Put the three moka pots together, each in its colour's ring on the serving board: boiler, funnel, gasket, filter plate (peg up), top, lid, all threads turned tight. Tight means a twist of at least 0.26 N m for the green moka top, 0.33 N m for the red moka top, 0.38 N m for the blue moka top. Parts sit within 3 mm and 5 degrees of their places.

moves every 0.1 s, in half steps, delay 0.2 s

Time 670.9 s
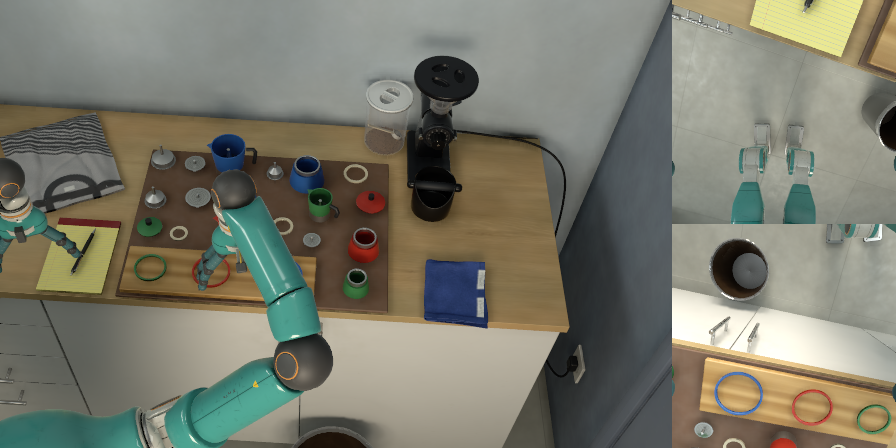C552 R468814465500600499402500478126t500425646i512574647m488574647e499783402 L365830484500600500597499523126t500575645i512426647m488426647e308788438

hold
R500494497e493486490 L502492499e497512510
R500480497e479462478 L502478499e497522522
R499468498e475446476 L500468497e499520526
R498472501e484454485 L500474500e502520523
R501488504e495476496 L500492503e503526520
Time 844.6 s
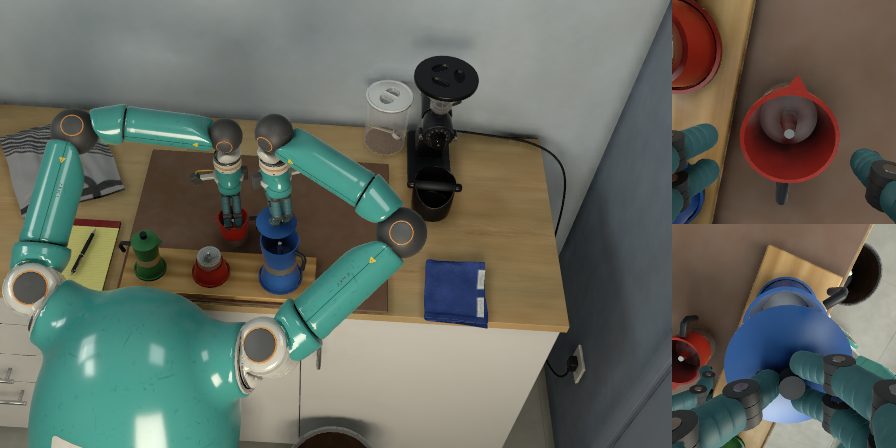C552 R482827513500600500540500408004t500490645i512512646m488511646e542790473 L455860544501600500484500599078t500548645i512453647m488453647e382794535

R508554504 L502546509
R506552505t500504499m500495498 L501540504
R504542502 L500528500
R503532500 L500520500
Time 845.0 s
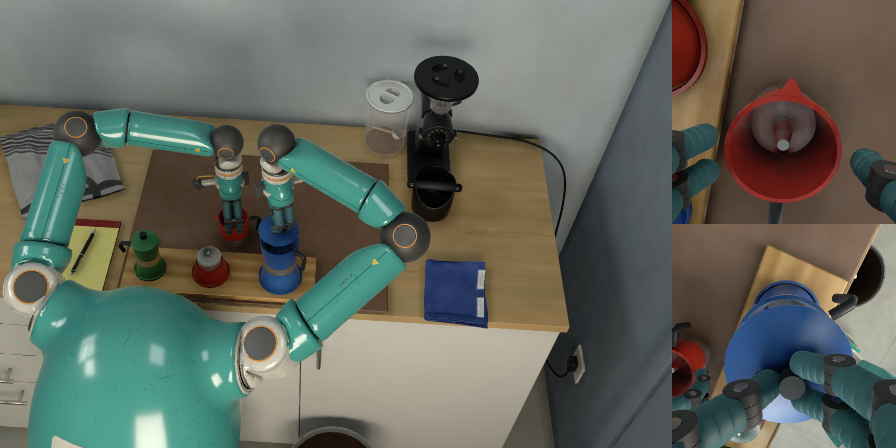C552 R484837513500600500540500408004t500490645i512512646m488511646e545794473 L455868545500600500484500599078t500548645i512453647m488453647e382797537

R502526499 L500512500
R500520500 L500506500
R500512500
hold
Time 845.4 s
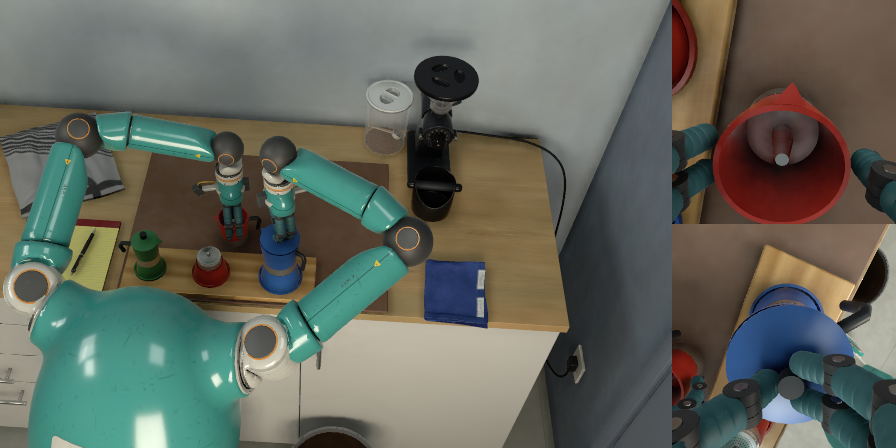C552 R484843513500600500540500408005t500489646i512511646m488511646e546797473 L455871545500600500484500599078t500548645i512453647m488453647e383799537

Rt500506497m500497499
hold
hold
R500500500500502500500t500503499i500498499m500498499 L500500500500502500500t500490500i500508500m500508500
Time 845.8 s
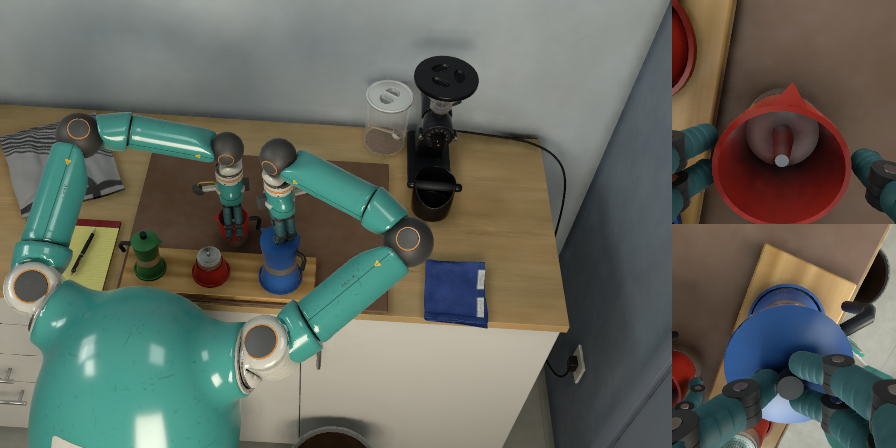C552 R484844513500600500540500408004t500489646i512511646m488510646e546797473 L455871545500600500484500599078t500548645i512453647m488453647e383799537

Rt500500501i500499500m500499500 Lt500487500i500511500m500512500
R500500500500502500500t500498500i500502500m500501500 L500500500500502500500t500488500i500511500
Rt500497500i500503500m500503500 Lt500498500i500501500m500502500
Rt500496500i500505500m500504500 Lt500490499i500506499m500507499
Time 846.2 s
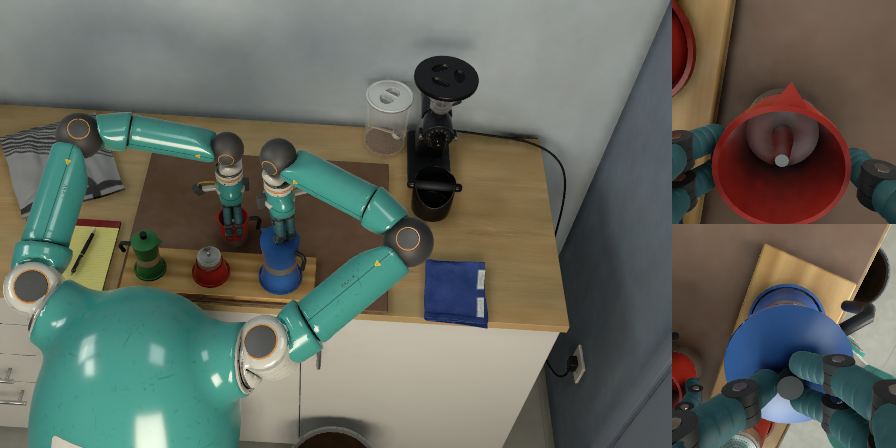C552 R484844513500600500539500408006t500489646i512511646m488511646e546797473 L455871545500600500485500599065t500541645i512459647m488459647e383799537

R500498500t500491500i500509500m500509500 Lt500482497i500512498m500513498
R500488500i500507500 Lt500480496i500514498m500514498
R502476499t500495499i500503500m500505500 Lt500478495i500516497m500517497
R512462499500498500500e501486487 Lt500478496i500517498
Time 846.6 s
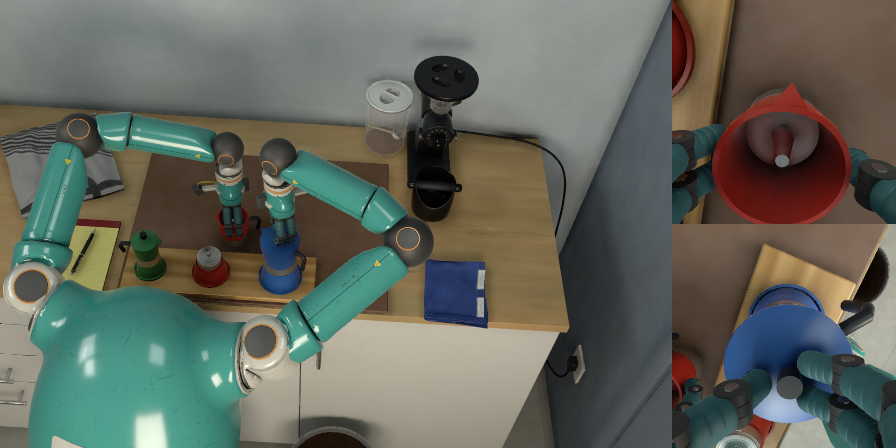C552 R484843514500600500538500408021t500481646i512519646m488518646e546797473 L455871545500600500486500599064t500540645i512460647m488460647e382799537

R526456498e505486479 L499492498500498500500t500479496m500518497
R546486496500498500500e521504467 L490462493500490500500
R558518495e529518461 L478430484501480502500
R541522495 L458414469501464502500
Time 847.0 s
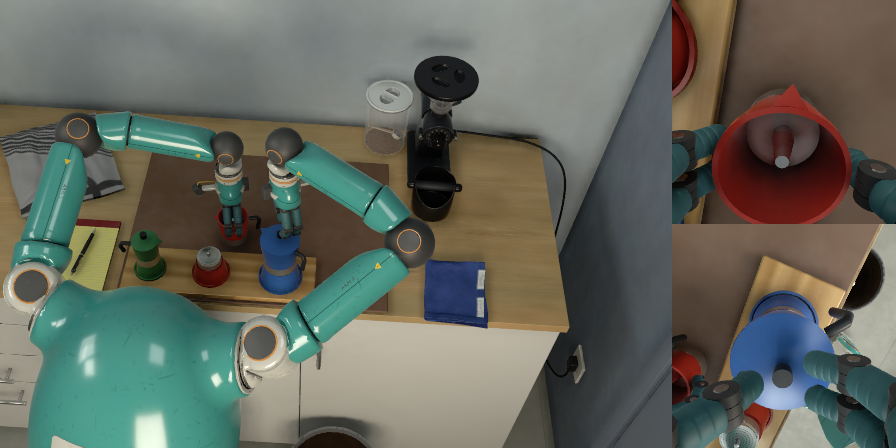C552 R488836513500600500539500408023t500479645i512519646m488520646e546795471 L455870545500600500484500599062t500540645i512461647m488460647e382799537

L440410455498450501500
R499500498 L428414449498442501500e427436462
L424424447498438501500
L436446453498446501500
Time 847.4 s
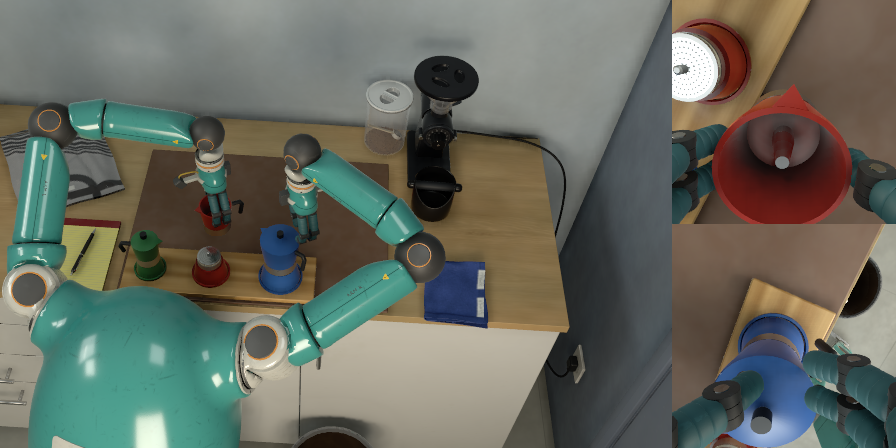C552 R495839513499600500540500408023t500479645i512519646m488520646e551797465 L444851537500600500455500589063t500540645i512461647m488460647e373788532

L451466464500458503500e449490485
L471484481500476503500e472504499
L489496495
hold
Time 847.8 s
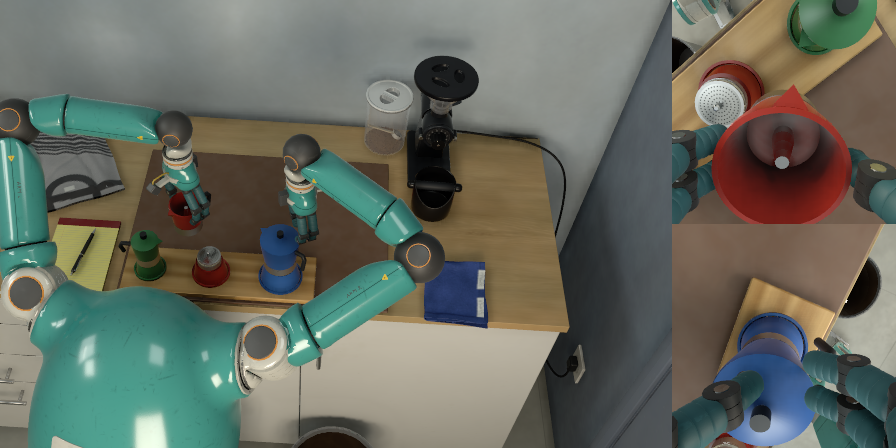C552 R495839512500600500540500408023t500479645i512519646m488520646e551798465 L431840528500600500425500567063t500540645i512461647m488460647e357780526

hold
hold
hold
L521508482
L543518461
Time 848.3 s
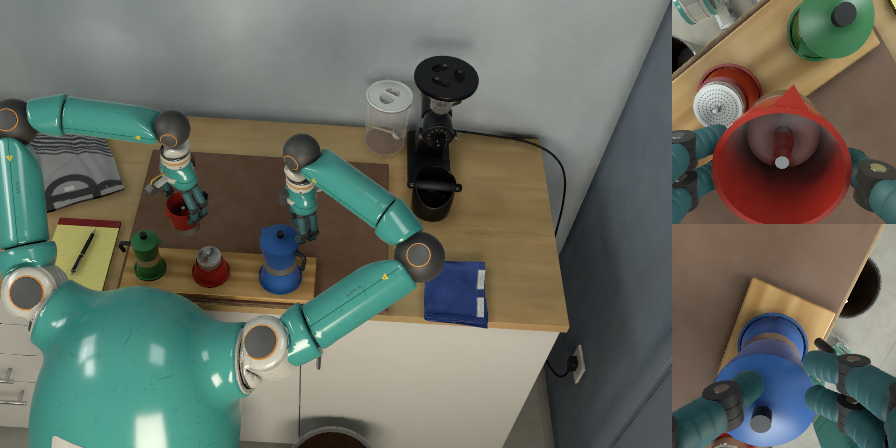C552 R495839512500600500540500408023t500479645i512519646m488520646e551797465 L431840528499600500425500567063t500540645i512461647m488460647e357780526

L551520455502500499500
L546520458
L534522468
L523528478
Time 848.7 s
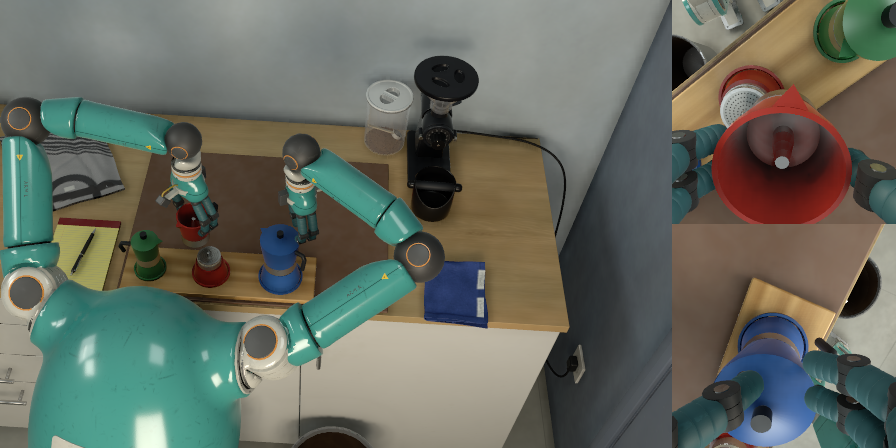C552 R495839512500600500540500408023t500479645i512519646m488520646e551797465 L440844520500600500425499567063t500540645i512461647m488460647e368778526

L513530491
L505530496
L500526500
L498520501
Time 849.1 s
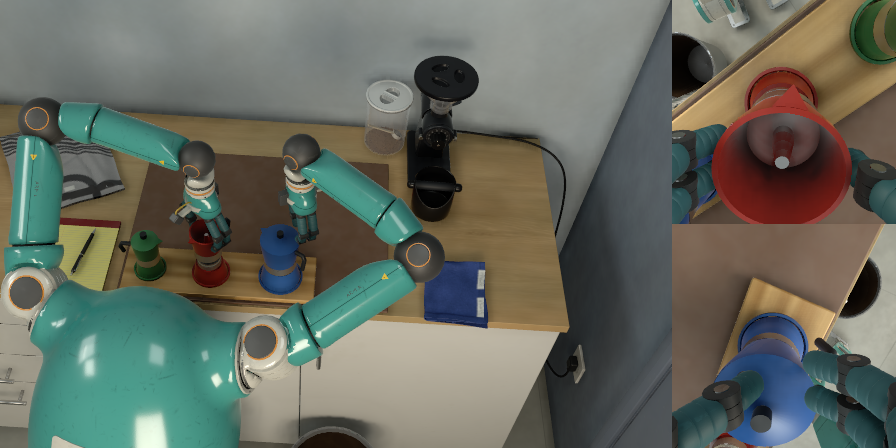C552 R495839512500600500540500408023t500479645i512519646m488520646e551797465 L444849516500600500425500567063t500540645i512461647m488460647e372779527

L500516500
L500514500
L500508500
hold
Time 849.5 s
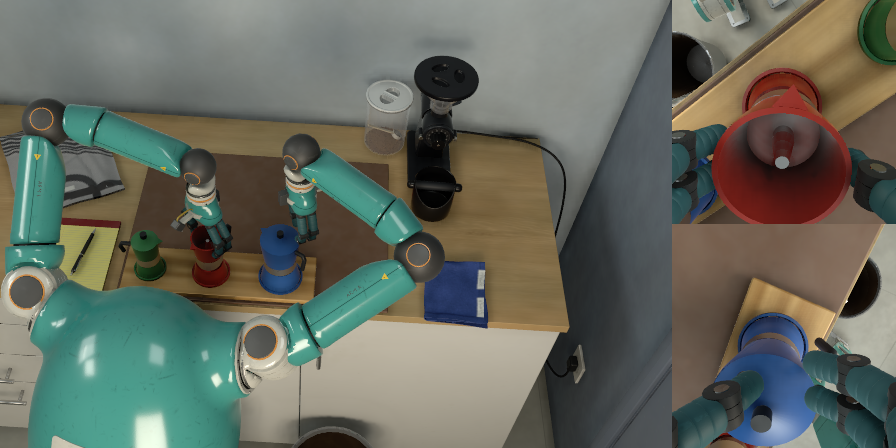C552 R495839512500600500540500408023t500479645i512519646m488520646e551797465 L444855516500600500425500567063t500540645i512461647m488460646e373781528

hold
L500504500500504500500t500475495i500519497m500520497
L500506500500536500500t500468491i500524495m500525495
L500508500500570500500t500467491i500525495m500526495
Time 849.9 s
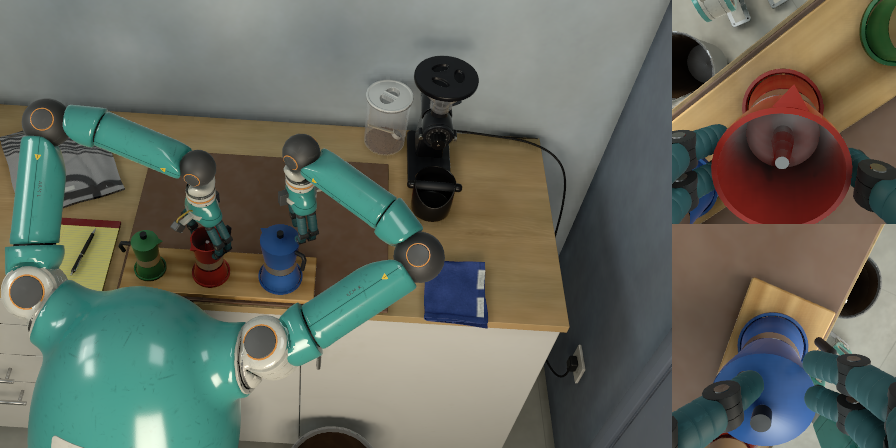C552 R495839512500600500540500408023t500479645i512519646m488520646e551797465 L444855516500600500426500567063t500540645i512461647m488460646e373781528

L500508500500586500500
L500508500498588501500t500467490
L502508499498588501500
L502510499500588500500
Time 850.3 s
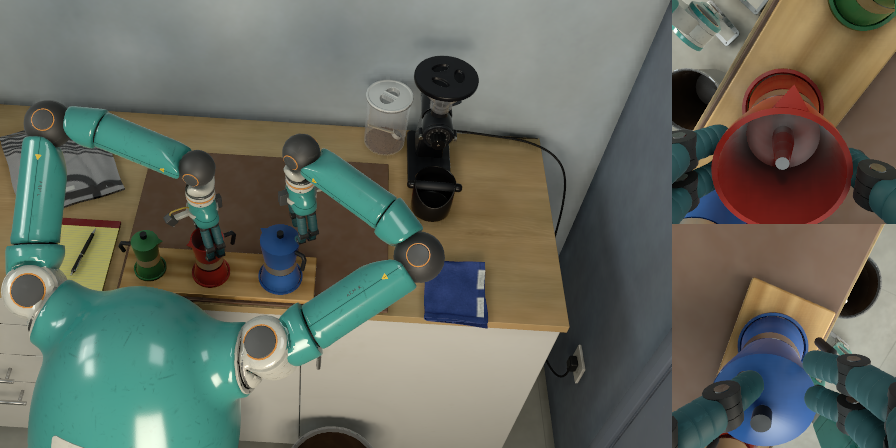C552 R495839512500600500540500408023t500479645i512519646m488520646e551797465 L444855516501600500468500595062t500540645i512461646m488460646e372787532

L500510497500590500500
L500508497498590501500
L500508500498588501500
L499510498500588500500
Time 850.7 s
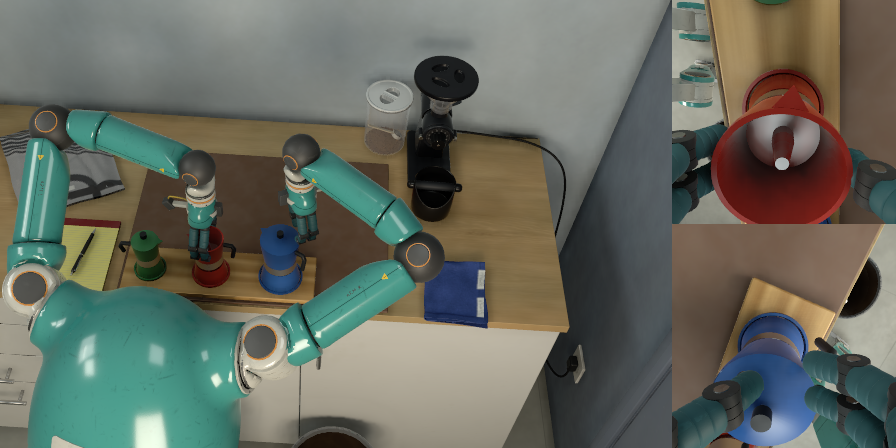C552 R495839512500600500540500408023t500479645i512519646m488520646e551797465 L444855516501600500533500594062t500540645i512461646m488460646e373793535

L500510497500590500500
L500508497500590500500
L499510498500588500500
L499510498500590500500
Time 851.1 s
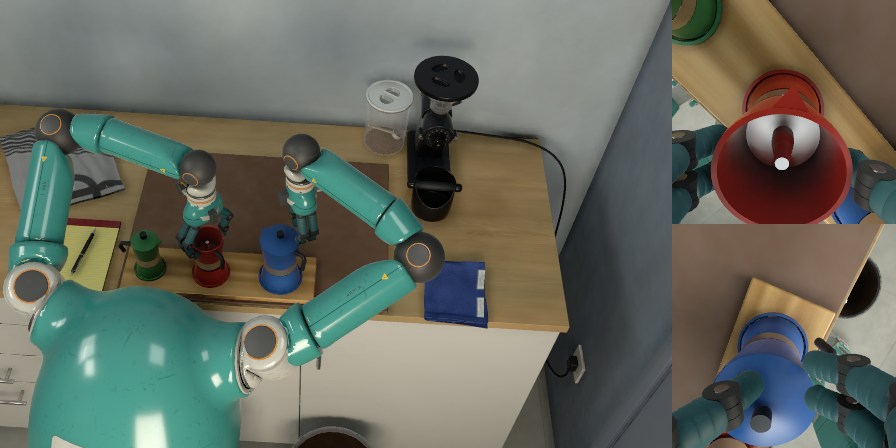C552 R495839512500600500540500408023t500479645i512519646m488520646e551797465 L445855516500600500579500561062t500539645i512461646m488460646e373797537

L498510497500590500500
L499510498500588500500
L499510498498588501500
L497508500498590501500
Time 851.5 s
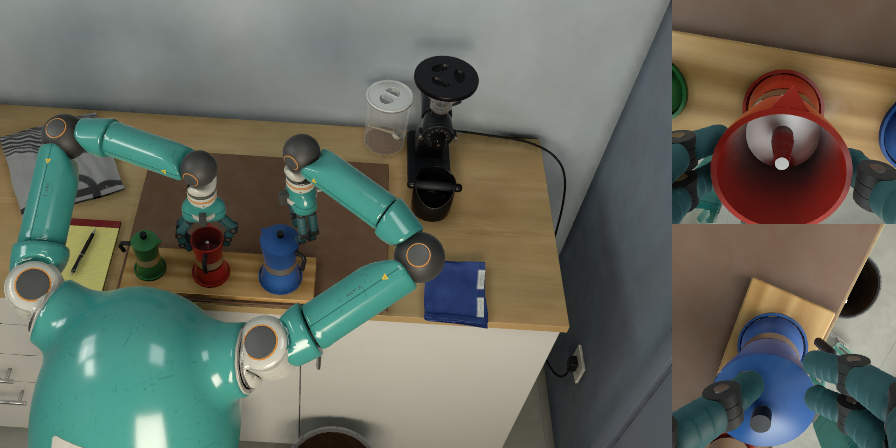C552 R495839512500600500540500408023t500479645i512519646m488520646e551797465 L445856516500600500600500491062t500539645i512461646m488460646e375804540

L497510500499590498500
L497510500499588498500
L497510500498588501500
L497510500498590501500
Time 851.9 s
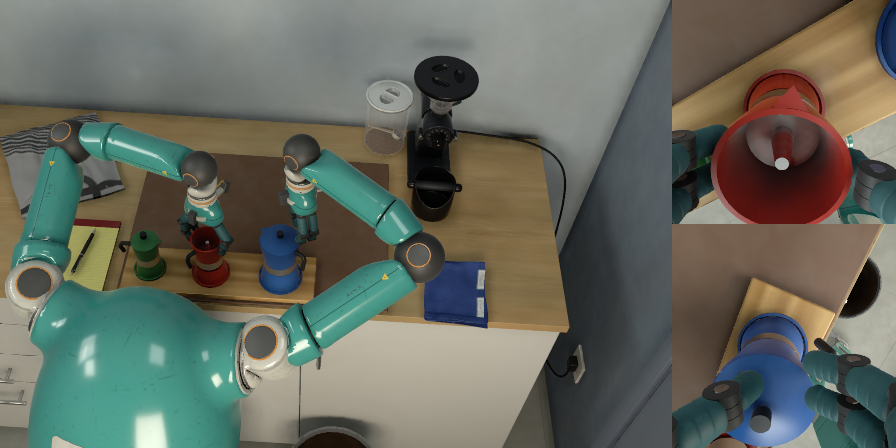C552 R495839512500600500540500408023t500479645i512519646m488520646e551797465 L445856516500600500573500432062t500539645i512461646m488460646e376809541

L498510501498590501500
L498510501498590501500
L498510501497588500500
L498510501497588500500
